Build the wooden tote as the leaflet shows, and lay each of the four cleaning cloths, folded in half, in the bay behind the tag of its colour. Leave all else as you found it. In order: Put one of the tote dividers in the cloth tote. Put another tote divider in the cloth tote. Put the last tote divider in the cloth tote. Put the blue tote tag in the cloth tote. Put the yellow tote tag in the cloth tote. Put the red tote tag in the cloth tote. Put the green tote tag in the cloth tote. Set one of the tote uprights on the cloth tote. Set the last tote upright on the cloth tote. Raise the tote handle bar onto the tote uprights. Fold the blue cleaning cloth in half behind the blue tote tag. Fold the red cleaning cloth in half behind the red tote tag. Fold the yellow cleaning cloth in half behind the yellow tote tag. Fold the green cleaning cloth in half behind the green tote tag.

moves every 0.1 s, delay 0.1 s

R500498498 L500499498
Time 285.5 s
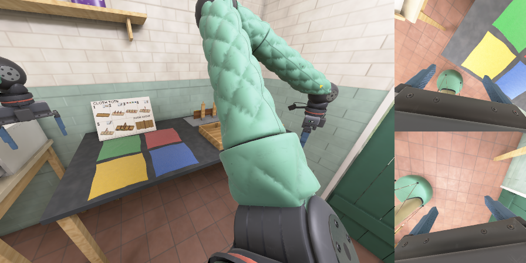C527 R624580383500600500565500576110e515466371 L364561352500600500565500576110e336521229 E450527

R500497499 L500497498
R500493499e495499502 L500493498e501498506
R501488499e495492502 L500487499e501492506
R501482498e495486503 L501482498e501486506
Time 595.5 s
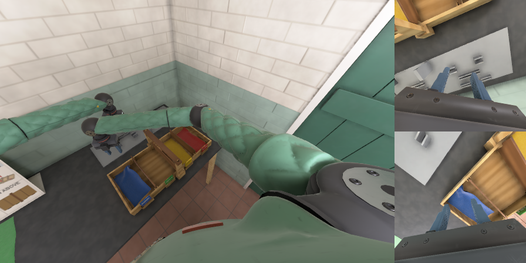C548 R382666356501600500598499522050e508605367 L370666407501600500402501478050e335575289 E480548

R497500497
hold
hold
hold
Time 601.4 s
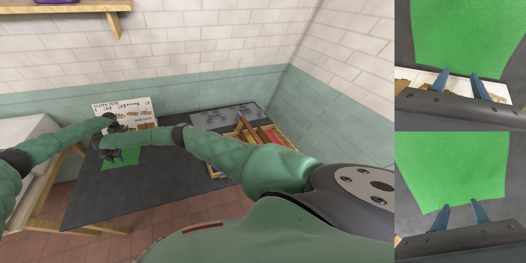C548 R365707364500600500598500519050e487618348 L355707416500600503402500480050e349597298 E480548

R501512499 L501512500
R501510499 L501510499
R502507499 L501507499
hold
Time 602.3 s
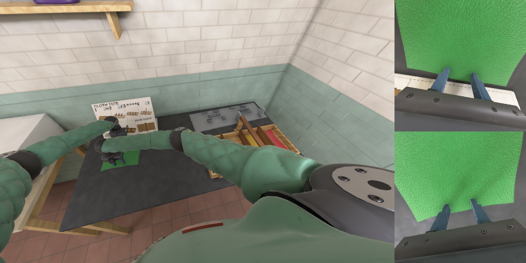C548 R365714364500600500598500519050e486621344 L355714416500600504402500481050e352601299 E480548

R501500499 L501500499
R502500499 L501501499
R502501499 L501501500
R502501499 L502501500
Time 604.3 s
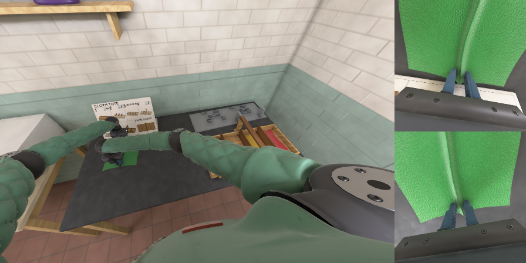C548 R365715365500600500598500520015e484621343 L355715417499600503402500481015e354602300 E480548

R502500499500501500494 L501501499500500500495
hold
R501501499500500500495 L501500499500500500495
R501501499500500500495 L501500499500500500495
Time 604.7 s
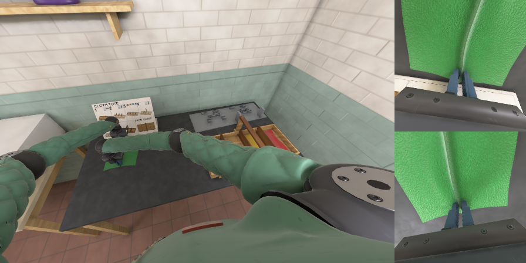C548 R364715365500600500598500519003e484621343 L354715417499600503402500481003e354602301 E480548

hold
R501500499
L501501499
hold
hold
L501500499
R501501499
hold
hold
R501500499
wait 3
R501501499
hold
R501500499
hold
L501501499
R501501499
L501500498
hold
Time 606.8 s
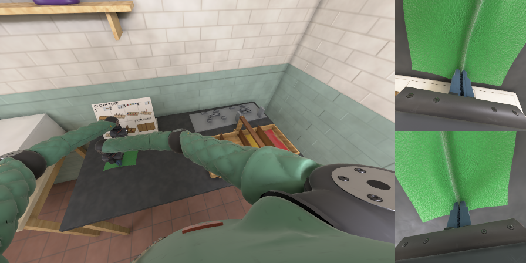C548 R364715365500600500598500519003e484621343 L354715417499600503402500481003e354602301 E480548

R501500499
L501501499
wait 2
L501500499
R501501499
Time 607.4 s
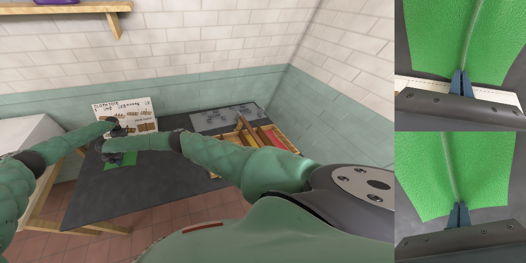C548 R364715365500600500598500519003e484621343 L354715417499600503402500481003e354602301 E480548

hold
hold
R501500499
hold
L501501499
hold
R501501499 L501500498
hold
hold
R501500499 L501501499
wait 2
L501500499
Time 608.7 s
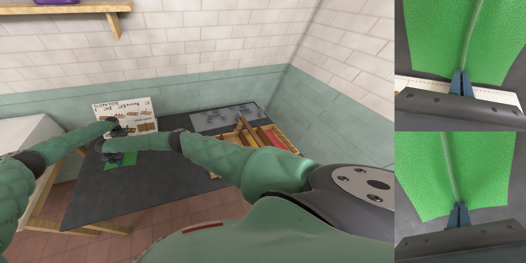C548 R364715365500600500598500519003e484621343 L354715417499600503402500481003e354602301 E480548

R501501499
hold
hold
R501500499
L501501499
hold
hold
R501501499 L501500499
hold
hold
R501500499
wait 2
R501496499 L501496498
R502490499 L501491498
R502483499 L501483498
R502476499 L501476498499500500500
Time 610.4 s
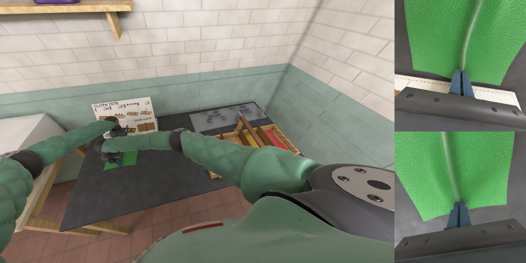C548 R365714364500600499598500519003e485621343 L355714416500600503402500481003e353601299 E480548

R502471498 L502470498
R503467499 L503467498498500500500
R502462499e497485508 L501461498
R502458499e497483509 L503458498498500500500
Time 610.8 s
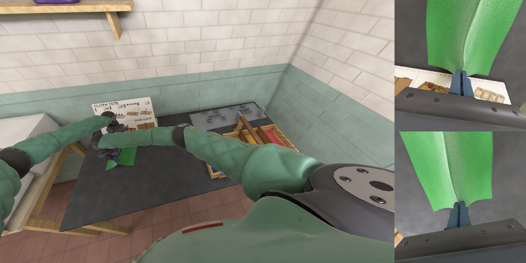C548 R365702364500600500598500519003e489618348 L355702416499600501402500481003e348596298 E480548

R505458498e501484510 L505457497
R510459496500499500500e505487511 L510459497
R519463496500497500500e513490514 L514462495500497500500
R527465496500495500500e520491517 L518465493500495500500
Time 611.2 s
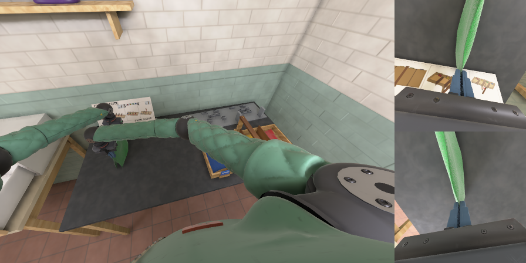C548 R368686363500600500598500520003e493612355 L357686415499600500402499481003e343587295 E480548

R535469495500494500500 L523468492500493500500
R539472493500493500500 L527472491499493499500
R543475494499493499500 L529475490499493499500
R544477494499492499500 L532476490500493500500
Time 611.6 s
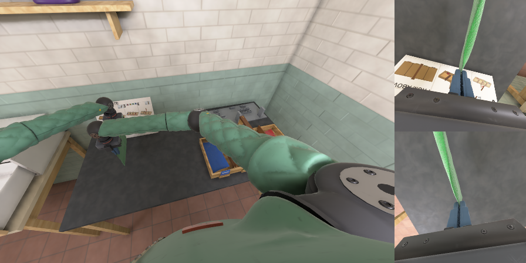C548 R381674361499600501596501529003e507609364 L366674411500600500404500471003e339581292 E480548

R545480494499492500500e535494516 L533479489500493500500
R547483494500492500500 L534481489500492500500
R550486495500492499500 L535485489500492500500
R551490495499492499500 L537489489500492500500
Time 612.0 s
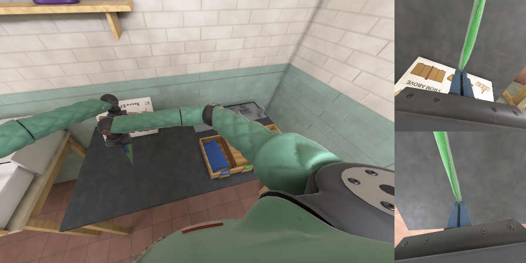C548 R399666359499600501592501539003e524606372 L379666407499600500408500461003e337578291 E480548

R551492496499492499500e542498510 L538491490500492500500
R551494496499492500500e542496509 L538493490499492500500
R552494497500492500500 L539493490499492499500
R552494497500492499500 L539494489500492499500
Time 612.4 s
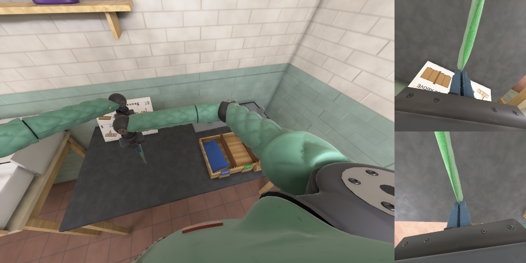C548 R422663357499600500587501550003e547604377 L395663403500600500414500450003e338578293 E480548

R551494497500492499500 L539494489500492500500
R551494496500492499500 L539494488500493500500e512501515
R550495497499492500500 L538493489500493500500e512503514
R548495498499493500500 L536493489500493500500e513504515
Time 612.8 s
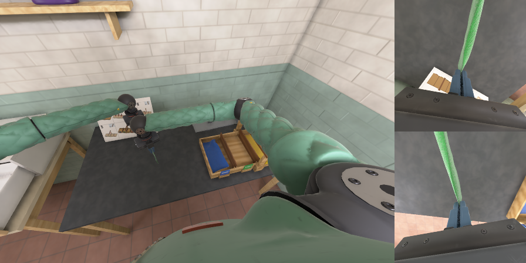C548 R439661356500600501581500558003e561603378 L408661399500600500419500442003e339578295 E480548

R543495498500493500500 L534495490500493500500
R538495498500494499500e533491499 L530495491500494500500
R533495498500495499500e529491499 L526496492499494500500
R528496498500495500500e525493498 L522496492499495500500
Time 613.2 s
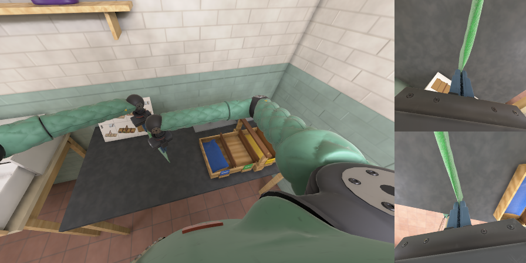C548 R455659356500600500575500566003e578600378 L421659395500600500425500434003e341578299 E480548

R524497498500496500500 L519496494500496500500
R520497498500497499500 L515496495
R514497498499498499500 L511497496500498500500
R510498498 L508498496
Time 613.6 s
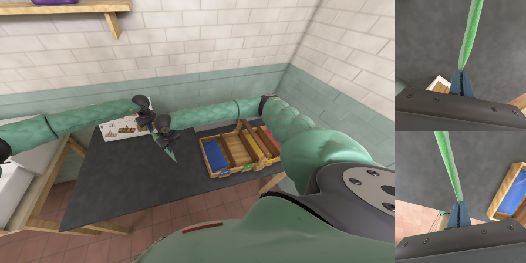C548 R465658355500600500572500569003e588597377 L428658393499600500428500431003e343578301 E480548

R505499499500499500500 L504498497
R502499499
hold
hold
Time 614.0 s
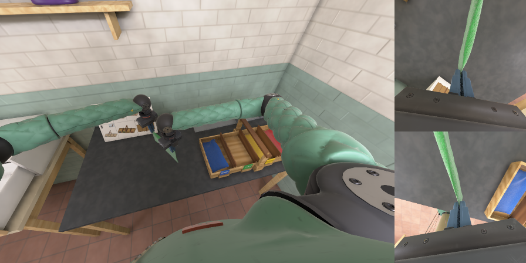C548 R466658355500600500571500570003e590596376 L429658392499600500429499430003e344579302 E480548

hold
hold
R499499498 L499499499
hold
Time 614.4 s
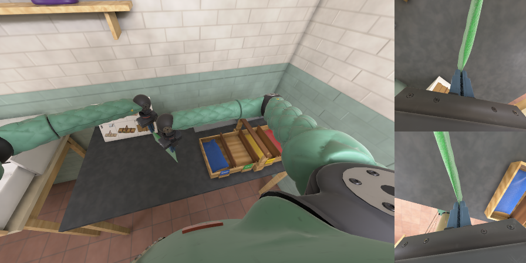C548 R466658355500600500571500570003e590596376 L429658392499600500429499430003e344579302 E480548

hold
hold
hold
hold
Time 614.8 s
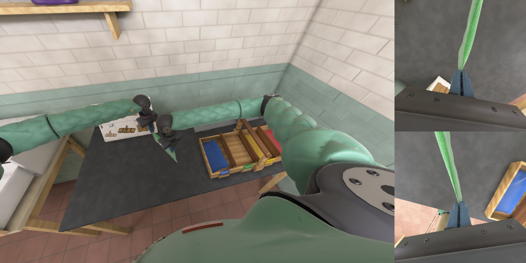C548 R466658355500600500571500570003e590596376 L429658392499600500429499430003e344579302 E480548

hold
hold
hold
B500500498
B500499489
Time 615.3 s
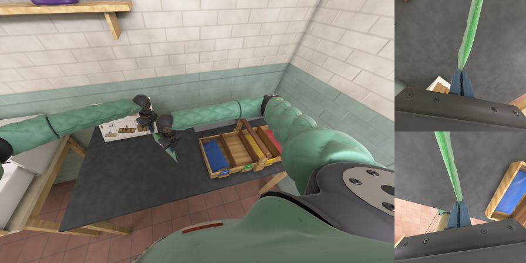C548 R466658355500600500571500570003e590596376 L429658392499600500429499430003e344579302 E480548

B500498476
B500497461
B500496449
L504498499 B500495437
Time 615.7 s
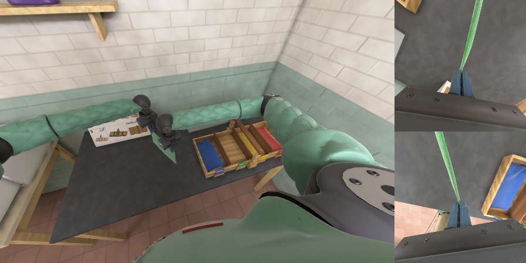C548 R467658355500600500571500570003e588596378 L430658393500600500429500430003e344579299 E480548

B500494430
B500494424
B500493420
B500493422
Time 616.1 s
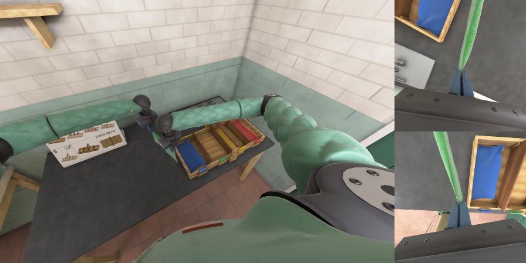C549 R466658355500600500571500570003e590596376 L429658392500600500429499430003e344579301 E480548

B500494427
B500495436
R499499498 B500495447
B500496459
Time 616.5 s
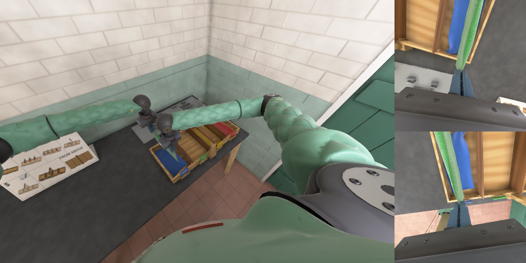C549 R466658355500600500571501570003e589596376 L429658392499600500429499430003e343579301 E480548

B500498474
hold
hold
hold
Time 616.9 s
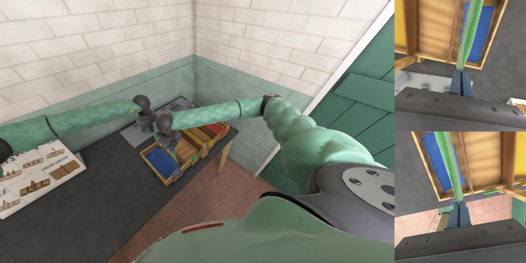C548 R466658355500600500571500570003e589596376 L428658392499600500429499430003e343579301 E480548

hold
hold
B500500500
hold
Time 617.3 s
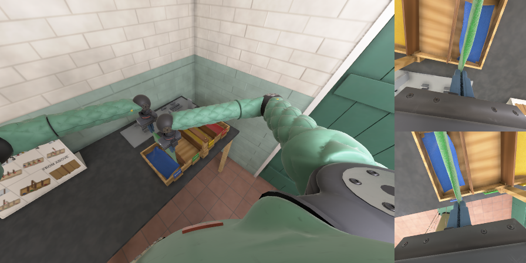C548 R466658355500600500571500570003e590596376 L429658392500600500429499430003e344579302 E480548

hold
hold
hold
hold
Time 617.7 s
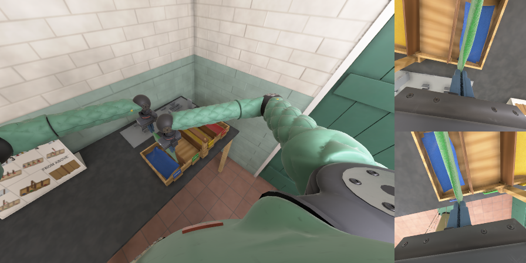C548 R466658355500600500571500570003e590596376 L429658392499600500429499430003e344579301 E480548

hold
hold
hold
hold
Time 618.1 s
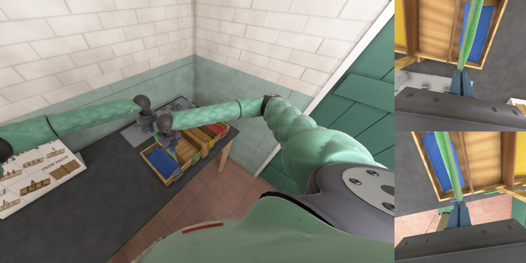C548 R466658355500600500571500570003e590596376 L429658392499600500429499430003e344579301 E480548

R500502499501500499500 L500502499501500499500
R500506500 L500506500
R501510501502500498500 L500510501502500498500
R501512502503500498500 L501512502503500497500
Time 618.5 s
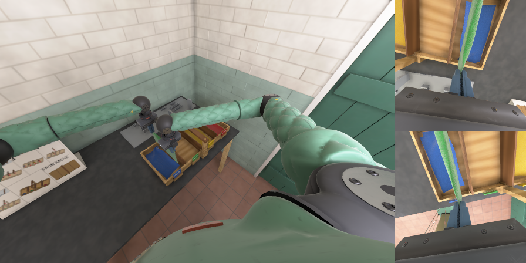C548 R466660356501600501571499570003e589597376 L429660393501600501429501430003e344580301 E480548

R501514502504500497500 L501515501503499497500
R502516502504500496500 L503517502504499496500
R504518504504499496500 L504518505504500496500
R507519507504499496500 L506519507504500496500
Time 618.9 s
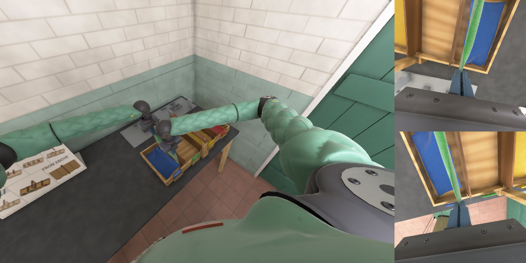C548 R467667357506600506571492570003e587599376 L430667394506600505430508430003e344584299 E480548

R510519509504500496500 L509518509504500496500
R511517509503500497500 L511517510504500497500
R511514510503500497500 L511515509504500497500
R511512509503500497500e500499500 L511512509504500497500
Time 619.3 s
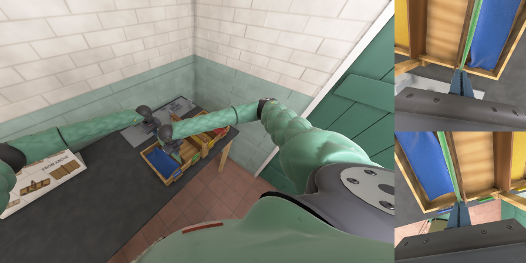C548 R471675361511599511570485570003e588601375 L434676399511599511430515430003e347591299 E480548

R510511508503500497500e499499501 L510510508503500497500
R508509506503500498500 L509509507502500498500
R507509506502500498500 L507509506502499498500
R507509506502500498500 L507508506503500498500
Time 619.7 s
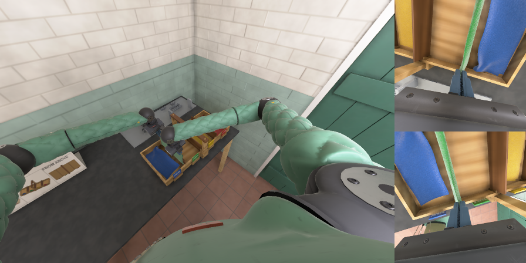C548 R474679364514598514569480570003e589600375 L437679402514598513431520431003e349594300 E480548

R508509506 L507509506
R508509506502500499500 L508509506502500499500e513507509
R507508507502500499500 L508509506502500499500
R507509506502500498500 L507508506502500498500
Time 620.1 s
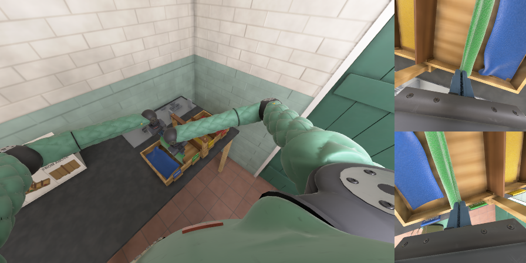C548 R477684368516597516569477569003e590601374 L440684405516597516431523431003e351597302 E480548

R507509506 L507509506
R507509506502500498500 L507509507502500498500
R507509507 L508509507
R507509506502500498500 L506509506502499499500
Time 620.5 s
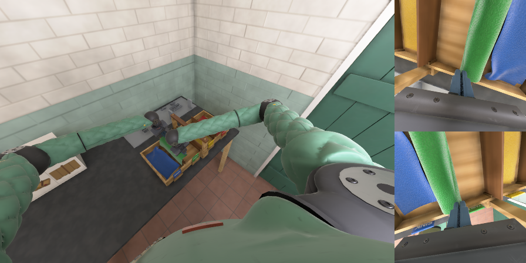C548 R480688370518597518568474569003e591602373 L443688408519597518432526432003e354600303 E480548

R508509506 L507508506502500499500
R507509506502500499500 L508509505502500498500
R507509506 L508509506
R507509506501500499500 L507509506
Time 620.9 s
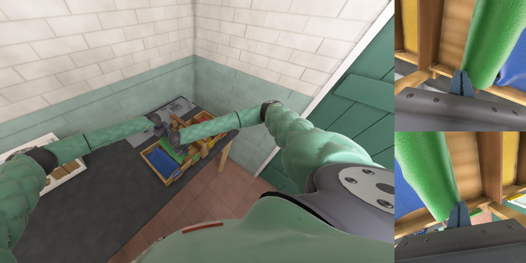C548 R483693374520596520568472568003e592603373 L446693411521596520432529432003e358603304 E480548

R507509506e499501500 L507509506
R507510505e499501500 L506509505
R506509506 L507509505
R506509506 L506509506
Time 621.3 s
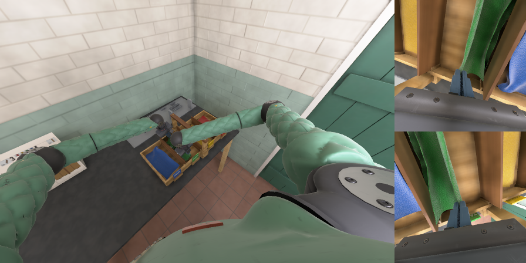C548 R486697376521596521567471568003e594603372 L449697414521596520432529432003e362606307 E480548

R506509506 L507509506
R507509505 L506509506
R507509505 L506509505
R507509506 L506509505
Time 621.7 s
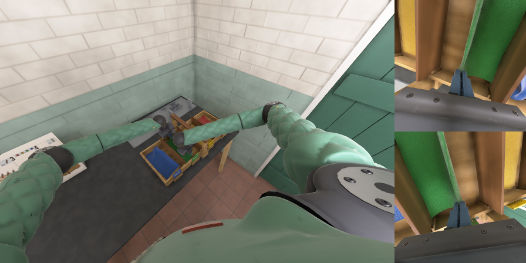C548 R489701379521596521567471568003e596604371 L452702416521596520432529432003e366609309 E480548

R507510506 L507509506
R507509506 L507509506
R507508506 L507508506
R507508507 L508507506
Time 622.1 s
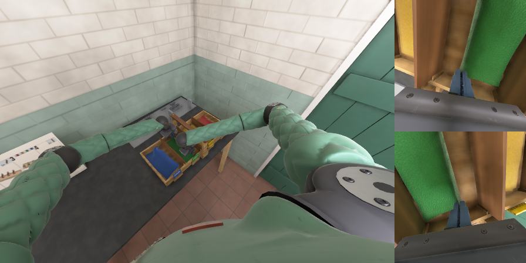C548 R492706382521596521568471568003e597605370 L455706419521596520432529432003e371611311 E480548

R507507506 L507506506
R506505505 L506505505
R505503504 L505503504
R503502503 L504502503
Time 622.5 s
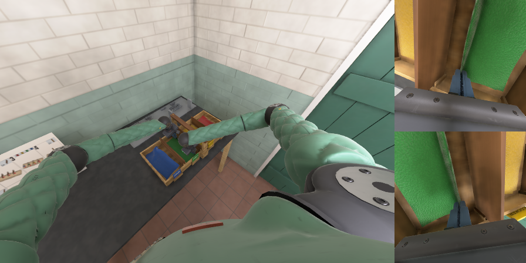C548 R495709385520596521568471568003e599606369 L458709422521596520432529432003e376613313 E480548

R502501501e495499502
hold
hold
hold
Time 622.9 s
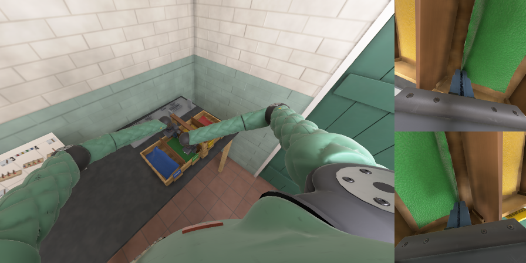C548 R495710386521596521568471568003e599605369 L458710423521596520432529432003e377614314 E480548

R499499498500500500517 L500498499500500500517
hold
hold
L499497498
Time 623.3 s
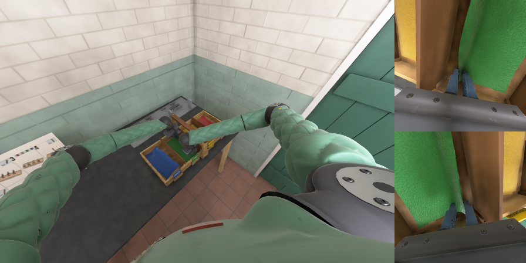C548 R495710386521596521568471568020e599605369 L458710423521596520433529432020e378614314 E480548

R499495498 L499494498
R499491497 L498491498
R498487497 L498488497
R498485497 L497485496
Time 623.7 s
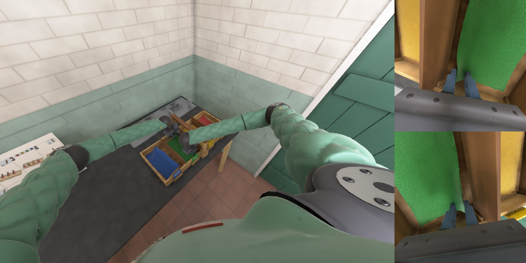C549 R495707385520596521568471568020e600604369 L458707423521596520432529432020e376612313 E480548

R496482496 L496482495
R495480495500500500503 L496480495e496491503
R494477494499500500503 L494478493
R493475492499500501500 L493474492499500501503
